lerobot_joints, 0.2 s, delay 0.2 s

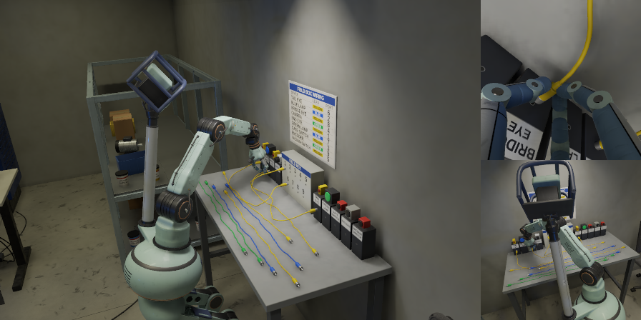R joints -30 29 74 -17 56 -59, 555 269 62, 24 -3 -97, -10 99 -6, 5, tips 0 -21 145, 3 1 146, -7 2 147. Torso joints 149. Base. Camera -449 -1506 937, 41 84 -37, 88 -46 -7
{"j1.pos": -29.7, "j2.pos": 29.5, "j3.pos": 74.1, "j4.pos": -17.1, "j5.pos": 56.0, "j6.pos": -59.0, "grip.pos": 3, "thumb_x.pos": 0.0, "thumb_y.pos": -21.0, "thumb_z.pos": 145.2, "index_x.pos": 3.0, "index_y.pos": 0.8, "index_z.pos": 145.9, "middle_x.pos": -6.6, "middle_y.pos": 2.1, "middle_z.pos": 147.2, "t1.pos": 148.8, "forward.pos": 0.0, "left.pos": 0.0, "turn_left.pos": 0.0}

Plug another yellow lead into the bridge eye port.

{"j1.pos": -29.1, "j2.pos": 30.8, "j3.pos": 71.9, "j4.pos": -16.7, "j5.pos": 56.7, "j6.pos": -60.0, "grip.pos": 15, "thumb_x.pos": 0.0, "thumb_y.pos": -0.6, "thumb_z.pos": 134.9, "index_x.pos": -24.7, "index_y.pos": -14.2, "index_z.pos": 122.2, "middle_x.pos": 24.0, "middle_y.pos": -14.0, "middle_z.pos": 121.6, "t1.pos": 148.8, "forward.pos": -0.1, "left.pos": 0.0, "turn_left.pos": 0.0}
